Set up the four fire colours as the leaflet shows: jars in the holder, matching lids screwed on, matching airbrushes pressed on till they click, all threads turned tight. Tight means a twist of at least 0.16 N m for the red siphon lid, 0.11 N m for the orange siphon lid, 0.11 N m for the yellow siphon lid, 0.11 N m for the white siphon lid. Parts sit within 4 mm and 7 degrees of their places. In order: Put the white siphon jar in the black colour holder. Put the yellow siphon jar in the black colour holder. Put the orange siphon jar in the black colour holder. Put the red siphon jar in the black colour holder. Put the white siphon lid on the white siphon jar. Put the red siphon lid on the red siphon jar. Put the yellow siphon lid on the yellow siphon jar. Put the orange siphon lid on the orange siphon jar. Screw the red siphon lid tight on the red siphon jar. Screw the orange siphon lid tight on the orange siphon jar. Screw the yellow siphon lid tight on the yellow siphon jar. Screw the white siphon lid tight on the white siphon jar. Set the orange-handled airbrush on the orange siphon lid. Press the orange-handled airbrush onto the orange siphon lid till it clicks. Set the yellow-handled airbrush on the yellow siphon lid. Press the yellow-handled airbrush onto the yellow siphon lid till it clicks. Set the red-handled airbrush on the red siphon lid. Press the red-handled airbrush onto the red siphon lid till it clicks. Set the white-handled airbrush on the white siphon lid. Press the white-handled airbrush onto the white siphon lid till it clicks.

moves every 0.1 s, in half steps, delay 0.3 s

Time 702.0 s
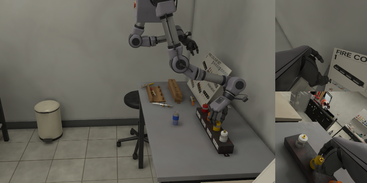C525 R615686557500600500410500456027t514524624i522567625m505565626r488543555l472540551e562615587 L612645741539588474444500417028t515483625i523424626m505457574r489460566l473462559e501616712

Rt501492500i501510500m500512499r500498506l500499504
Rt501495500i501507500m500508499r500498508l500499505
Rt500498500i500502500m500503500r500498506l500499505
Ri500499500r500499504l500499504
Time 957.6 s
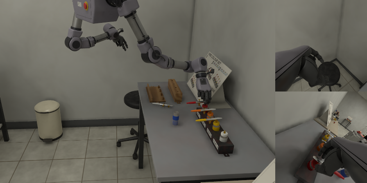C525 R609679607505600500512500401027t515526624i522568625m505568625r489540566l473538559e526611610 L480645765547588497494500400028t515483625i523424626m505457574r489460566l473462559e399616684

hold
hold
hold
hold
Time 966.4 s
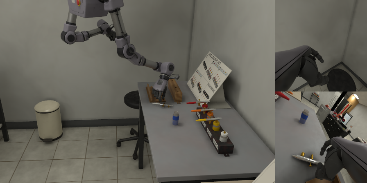C525 R546700646499600497449497414014t516526608i523566609m505544574r489540566l473538560e489618650 L462645807547588497493500400028t515483625i523424626m505457574r489460566l473462559e380616727

hold
hold
hold
hold
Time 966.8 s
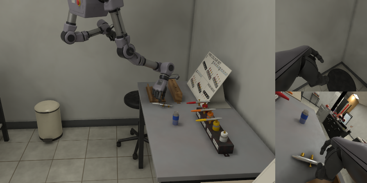C525 R546700646499600497449497414014t516526608i523567610m505544574r489540566l473538560e489618650 L462645807547588497493500400028t515483625i523424626m505457574r489460566l473462559e380616727

hold
hold
hold
hold
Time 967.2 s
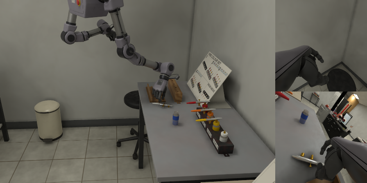C525 R546700646499600497449497414014t516526608i523567610m505544574r489540566l473538560e489618650 L462645807547588497493500400028t515483625i523424626m505457574r489460566l473462559e380616727

hold
hold
hold
hold
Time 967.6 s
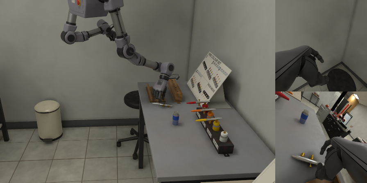C525 R546700646499600497449497414014t516526608i523567610m505544574r489540566l473538560e489618650 L462645807547588497493500400028t515483625i523424626m505457574r489460566l473462559e380616727

hold
R499514502
R499528502
R501534503
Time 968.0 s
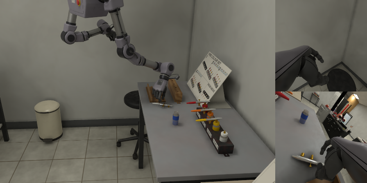C525 R546700646499600497449497414014t516526608i523567610m505544574r489540566l473538560e489618650 L462645807547588497493500400028t515483625i523424626m505457574r489460566l473462559e380616727

R502532501
R501530498
R500526500
R500514500
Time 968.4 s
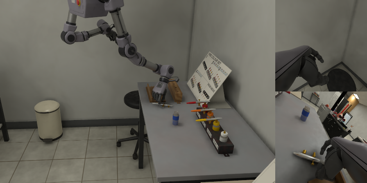C525 R546706646499600497449497414014t516526608i523567610m505544574r489540566l473538560e492617653 L462645807547588497493500400028t515483625i523424626m505457574r489460566l473462559e380616727

hold
hold
Rt500501500i500498500
Rt500504500i500495500
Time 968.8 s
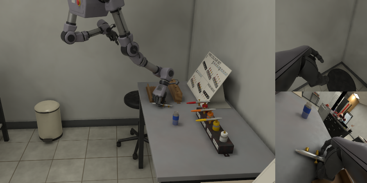C525 R546709646500600497449497414013t516527608i523567610m505544574r489540566l473538560e494616655 L462645807547588497493500400028t515483625i523424626m505457574r489460566l473462559e380616727

hold
Ri500495500
Ri500495500
R498502499t500501501i500495500
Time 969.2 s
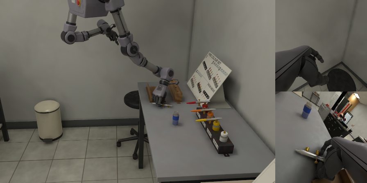C525 R546709646500600497449497414008t516530608i522563610m505544574r489540566l473538560e494616655 L462645808547588497493500400028t515483625i523424626m505457574r489460566l473462559e380616727

Rt500502501i500495500
Rt500503501i500495500
Rt500504500i500495500
Rt500500499i500499499
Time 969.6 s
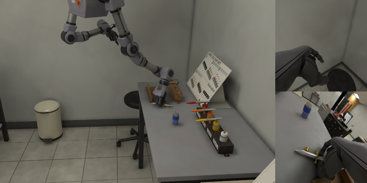C525 R546709646500600497449497414004t516532608i522557610m505544574r489540566l473538560e494616655 L462645807547588497493500400028t515483625i523424626m505457574r489460566l473462559e380616727

Rt501503498i500496497m500500498r500500499l500500498
Rt501506497i500494495m500500497r500500497
Rt501508497i500493496m500500497l500500497
Ri499493497m500500497r500500497
